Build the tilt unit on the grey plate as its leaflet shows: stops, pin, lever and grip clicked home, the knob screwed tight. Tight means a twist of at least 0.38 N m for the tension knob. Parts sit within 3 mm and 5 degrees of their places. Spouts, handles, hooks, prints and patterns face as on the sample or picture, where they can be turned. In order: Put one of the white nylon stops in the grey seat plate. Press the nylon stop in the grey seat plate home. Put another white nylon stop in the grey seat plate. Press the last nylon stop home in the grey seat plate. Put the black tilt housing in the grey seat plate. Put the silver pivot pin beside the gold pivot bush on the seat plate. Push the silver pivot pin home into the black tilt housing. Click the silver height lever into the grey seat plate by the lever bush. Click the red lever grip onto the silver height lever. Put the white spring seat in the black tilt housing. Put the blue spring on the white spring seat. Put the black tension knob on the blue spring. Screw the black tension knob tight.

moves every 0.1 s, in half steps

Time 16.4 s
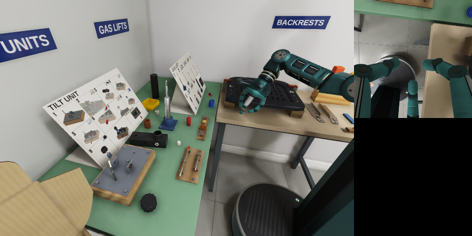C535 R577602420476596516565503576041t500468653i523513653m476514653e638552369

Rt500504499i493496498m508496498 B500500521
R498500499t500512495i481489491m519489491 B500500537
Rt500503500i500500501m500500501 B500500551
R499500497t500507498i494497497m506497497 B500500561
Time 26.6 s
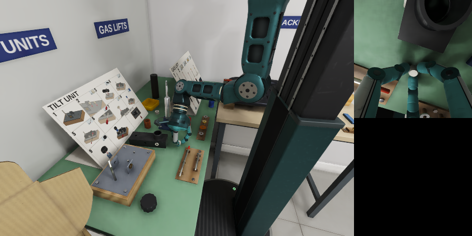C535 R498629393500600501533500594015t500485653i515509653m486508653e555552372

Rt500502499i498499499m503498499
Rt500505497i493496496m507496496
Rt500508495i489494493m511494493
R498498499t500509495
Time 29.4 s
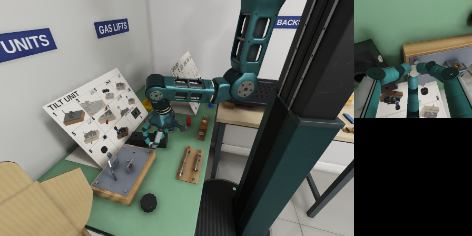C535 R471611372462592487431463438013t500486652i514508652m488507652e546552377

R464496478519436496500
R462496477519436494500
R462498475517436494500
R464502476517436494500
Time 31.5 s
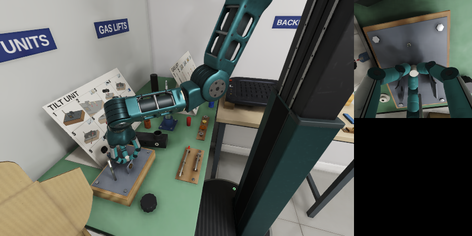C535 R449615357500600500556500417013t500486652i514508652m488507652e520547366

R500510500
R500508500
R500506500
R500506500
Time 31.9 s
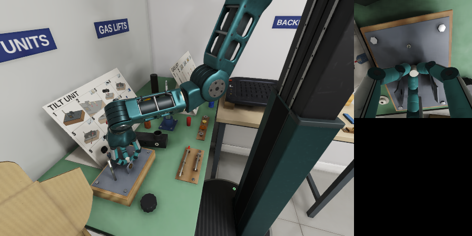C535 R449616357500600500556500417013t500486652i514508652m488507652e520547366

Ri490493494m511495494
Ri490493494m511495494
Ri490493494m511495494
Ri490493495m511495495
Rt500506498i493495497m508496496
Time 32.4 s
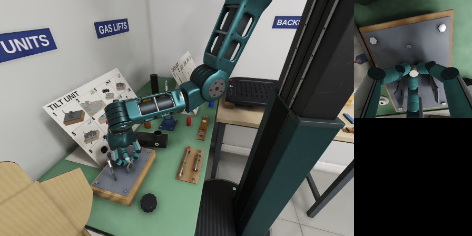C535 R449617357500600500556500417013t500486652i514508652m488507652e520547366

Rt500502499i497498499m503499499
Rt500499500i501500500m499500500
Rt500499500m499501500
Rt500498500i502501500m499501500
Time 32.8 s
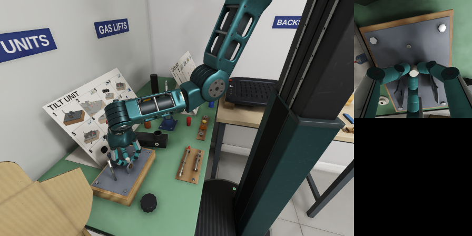C535 R449617357500600500556500417016t500485652i515509652m486508653e520547366

Rt500498500m498501500
Rt500497500i503502500m497502500
Rt500497500
Ri501500500
hold
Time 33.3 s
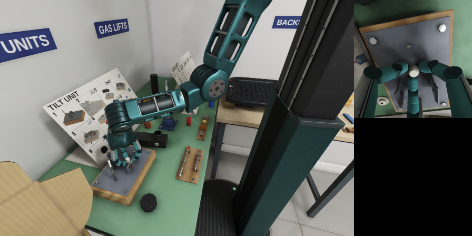C535 R449617357500600500556500417023t500481652i518510652m483510652e520547366

R500498500t500499500
R500492500
R500486500t500503500i498499500m502499500
R502484501t500505500i496498500m504497500
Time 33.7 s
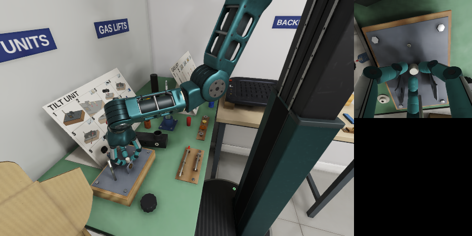C535 R449615357500600500556500417021t500482653i517510652m484509653e520547366

R504484500498500499500t500505500
R503488499t500505500i496498500m505497500
R500490500t500505500i496498500m505497500
Rt500505500i496498500m505497500
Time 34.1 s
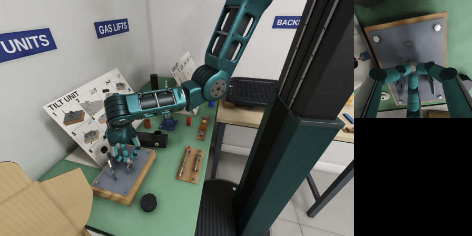C535 R450613357500600500556500417011t500487653i513507652m488507653e521547366

Rt500505500i496498500m505497500
Rt500505500i496498500m505497500
Rt500505500i496498500m505497500
R500502500i496497500
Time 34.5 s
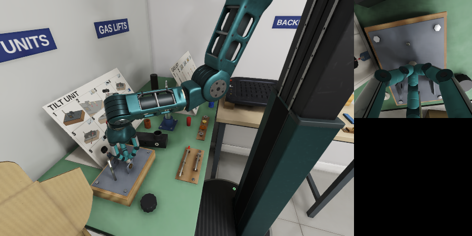C535 R450613357500600500556500417001t500492653i509505653m493504654e521547366

R500506500i495497500
R500508500t500505497i495497497m507496496
R500510500t500506497i495497496m508495495
R500514500t500509496i492495495m511494494
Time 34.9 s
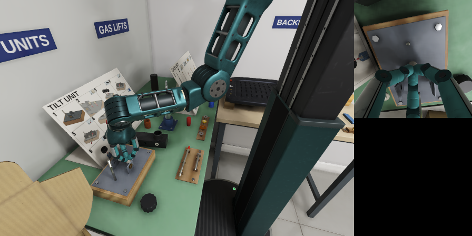C535 R450614356500600500556500417000t500493653i508505653m493504654e520547366

R501516503t500508496i492495495
R501522503500500500500
R501528503
hold
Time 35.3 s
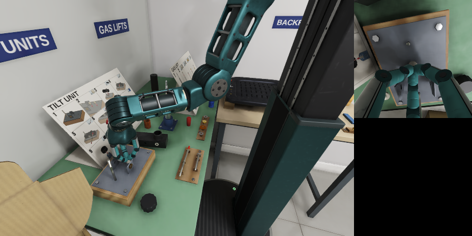C535 R450614356498600499556500417000t500493653i508505653m493504654e520547366

hold
R501504503
R505482510500502500500t500501498i498499497m504498496
R519472541498512516500t500488499i509505499m492505498
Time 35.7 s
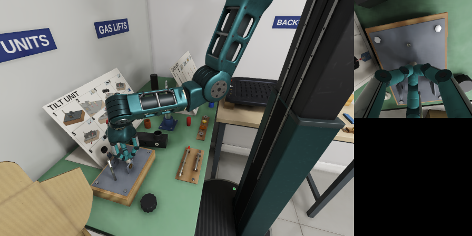C535 R450611358497600499554501416000t500492653i508504652m493504653e522548367

R536470575496522533500t500483499i516509500m483510499
R546478599497528535500t500481500i516509501m483510500
R540484609499530532500
R530490612501530526500
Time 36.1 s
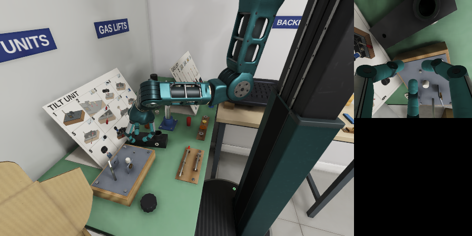C535 R458607380473596500535510407037t500473652i523513652m477513652e542552376

R525496610501530520500
R527502611501530515500
R530512608499530513500
R526534589498530512500
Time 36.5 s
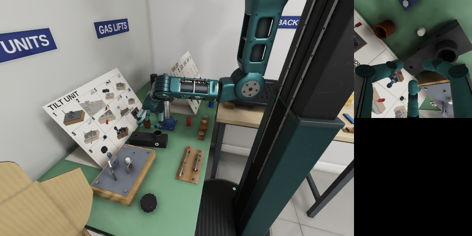C535 R463608403463593506512512401040t500472652i524514652m476514652e552552377

R518556567495526509500
R504562540493518506500
R494552517494510504500
R494530504497504501500
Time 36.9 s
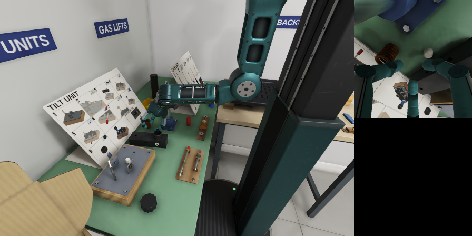C535 R464620411460591506500507400040t500472652i524514652m476514652e550552376

hold
R502500501500502500500
hold
hold
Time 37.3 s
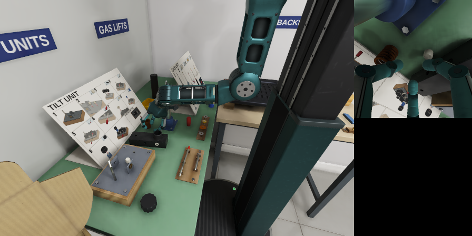C535 R464620411460591507499507400040t500472652i524514652m476514652e550552377

R497508497500498500500
R497516497
R498518499
R499514502
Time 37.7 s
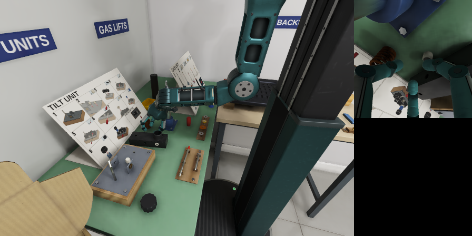C535 R463623410459591506500507400039t500472652i524514652m476514652e549552377

R503506510
R506504519501500498500
R504502523i502501501
R502500522i503502502
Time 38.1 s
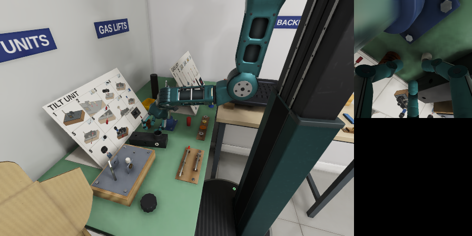C535 R464624414460592506500507400038t500472652i522513651m476514652e548552377

R501496515
R500492506i504502502
R500486500
R501482498i501500500
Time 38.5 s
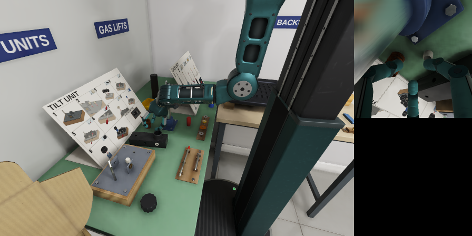C535 R464621416460592506500507400041t500472652i526515653m476514652e548552377

R500486500i499500499
hold
hold
hold
R506484489500502496500t500502500i499499500m501500500
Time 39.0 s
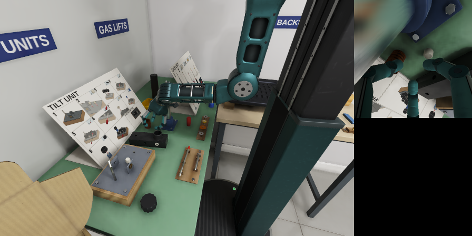C535 R464620416460592506500507400040t500472652i525514652m476514652e549552377

R512468479500506489500t500507498i491495497m509495497
R519472479497512480500t500501500i498499500m502499500
R520486486494516470500t500504499i494497498m506497498
R511514498491516462500t500513495i485491492m515491492
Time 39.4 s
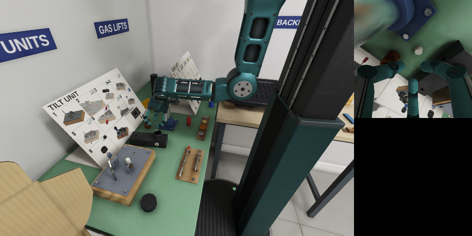C535 R469615412474596507493506400031t500475652i520512651m480512651e546552377

R502540507489516462500t500501500i499499500m501499500
R498544510489512468500t500506498i492495497m508495497
R498536506490508477500t500492503i509505505m490506505
R499520502494504487500
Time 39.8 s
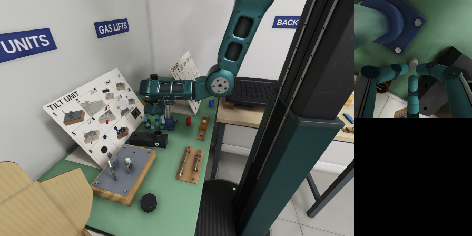C535 R469623413496600501485501401015t500482650i513507649m487507649e531551381

Rt500494503
hold
hold
R501508498
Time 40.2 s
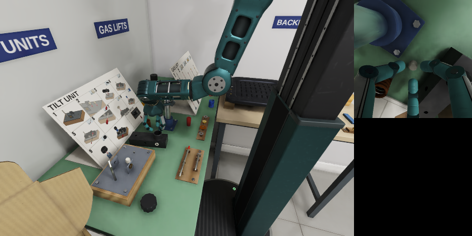C535 R470624413500600500484500401032t500475653i520512652m479512652e529550381

R501516498
R502518501
R500516500t500504499i498499500m502499500
R500512500t500506499i496498500m504498500
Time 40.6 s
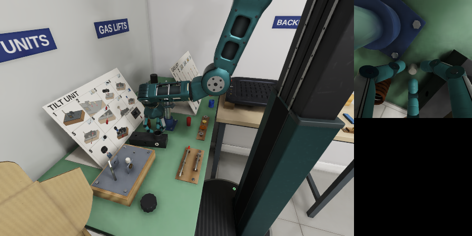C535 R470628413500600500484500401031t500476653i520512652m479512652e528550381

R500508500t500505500
R500504500t500504500i496498500m504498500
R500502500t500504500i496498500m504498500
Rt500505500i496498500m504498500
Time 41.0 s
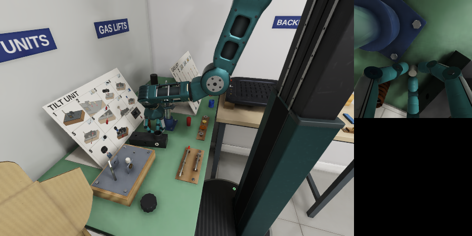C535 R470629413500600500484500401020t500482652i516509652m483510652e528550381

Rt500504500i496498500m504498500
Rt500504500i496498500m504498500
Rt500501499i498499499m502499499
Rt500504497i494497496m506497496
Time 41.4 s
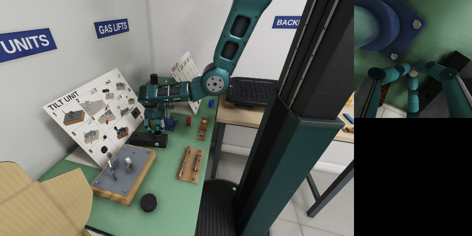C535 R470629413500600500484500401015t500485653i514508653m485508653e528550381

Rt500507496i490494494m510494494
R500496500500502500500t500508496i489494494m511494494
R497474501501504503500i490494495m510494495
R493450497503504508500
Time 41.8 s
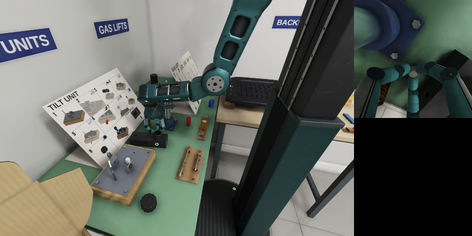C535 R469627413499600500482500402013t500486652i513507652m486508652e529550381

R474432484503504514500
R454428463504504519500
R446446433503500516500
R448470406499492513500
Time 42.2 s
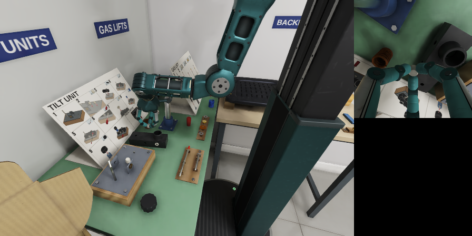C535 R461613405487599503481501402013t500487651i513507652m486508652e530551379

R458486390496490505500
R472494387493490497500
R482498390493490489500
R485502398497494484500
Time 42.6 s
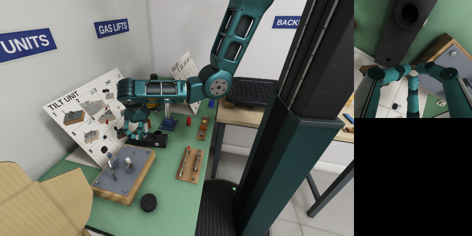C535 R455611384487599500487498401013t500487651i513507652m486508652e524549374

R488510419500498483500
R492514441501498481500
R496510471
R501502492500500496500
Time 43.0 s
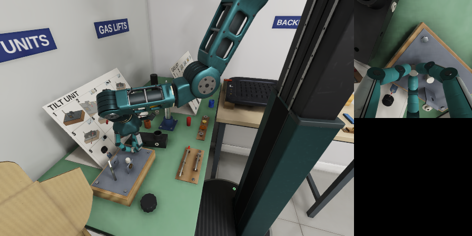C535 R453613368500600500489500401013t500487651i513507652m486508652e514545368

R502500501
hold
hold
R499502502501500503500
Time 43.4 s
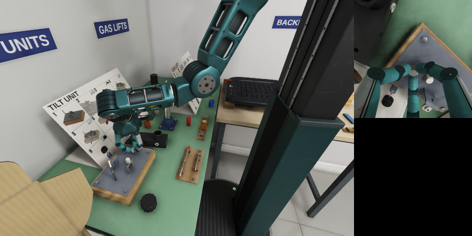C535 R453613368500600500489500401013t500487651i513507652m486508652e514545368

R499504502
R501508503502500501500
R501508503
R500508500
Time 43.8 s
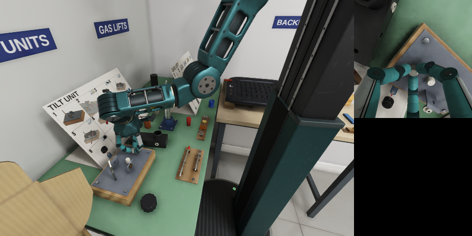C535 R453615368499600501489501401013t500487651i513507652m486508652e514545368

R500508500
R500506500
R500506500
hold
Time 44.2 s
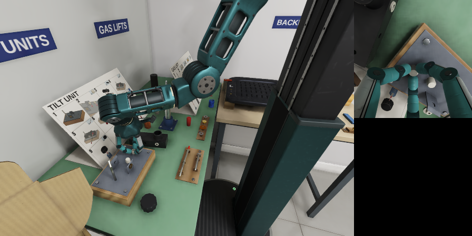C535 R453616368499600501489501401013t500487651i513507652m486508652e514545367

hold
Rt500504498i492496496m508496496
Rt500501500i497499499m503499499
Rt500499500i501500500m499500500
Rt500499500i501501500m499501500
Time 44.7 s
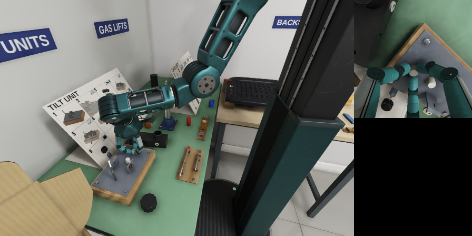C535 R453616368499600501489501401015t500485652i514508652m485508652e514545367

Rt500498500i502501500m498501500
Rt500498500i502501500m498501500
Rt500497500i502501500m498501500
Ri502501500
Rt500497500i502501500
hold
Rt500498500
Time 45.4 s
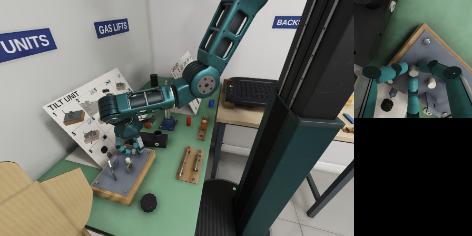C535 R453616368499600501489501401023t500481652i517510652m483510652e514545367

R500492500t500499500m499500500
R500486500t500501501i498499500m502499500
R500486500498500499500t500503501i496498500m504498500
R500488500
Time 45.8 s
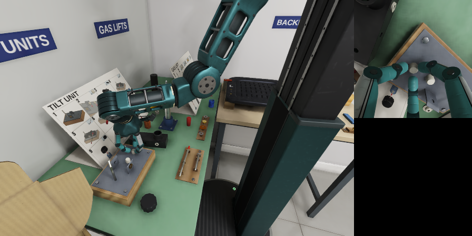C535 R453614368499600501489500401019t500482653i515509652m485509652e514545368

R500490500498500499500t500505500i496498500m504498500
R500492500t500505500i496498500m504498500
Rt500505500i496498500m504498500
R500498500t500505500i496498500m504498500
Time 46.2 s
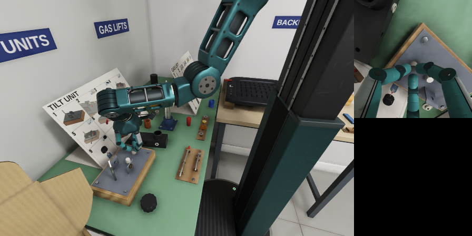C535 R453612368500600500489500401009t500488653i511506652m489506652e514545368

Rt500505500i496498500m504498500
R498500499t500505500i496497500m504498500
R498504499t500505500i496497500m504498500
R500506500t500504500i495497500m504497500
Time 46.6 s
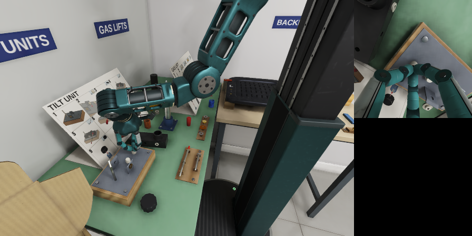C535 R453613368500600500489500401001t500492653i508505653m492505653e514545368

R500508500t500504498i496498498m504498498
R500510500t500506497i494496496m506496496
R500512500t500508496i490495494m509495495
R502518501
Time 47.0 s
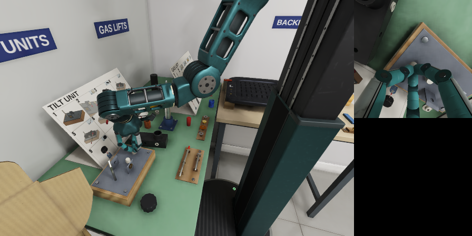C535 R453614368499600500489500401000t500493653i508505653m492504653e514545368

R500522500
R500526500
hold
R499528502
hold
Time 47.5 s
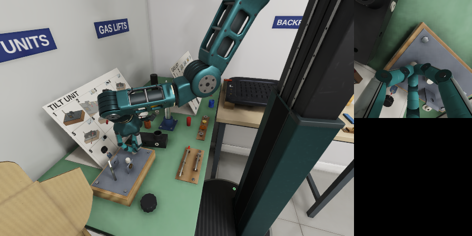C535 R453614368499600500489500401000t500493653i508505653m492504653e513545368

hold
R500518500
R500508500i491495495
R500496500t500498499i498499498m501499498
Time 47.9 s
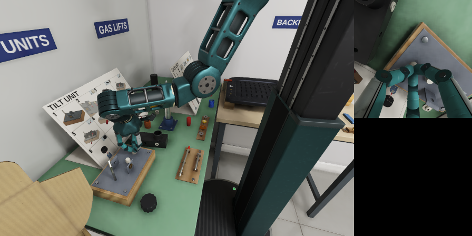C535 R453614368499600500489500401000t500493653i508505653m492504653e514545368

R501482503t500483500i512507500m487507500
R510474512500502504500t500477500i522513500m478513500
R521474523498506510500t500475500i522513500m478513500
R530480533498508510500
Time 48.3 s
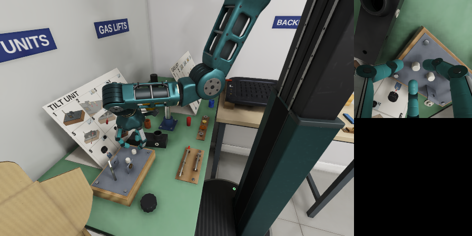C535 R455609371495600499487499401045t500469653i527515653m473515653e519547370

R532486540499508508500
R531494542500508504500
R531496542501508503500
R533496542502508501500
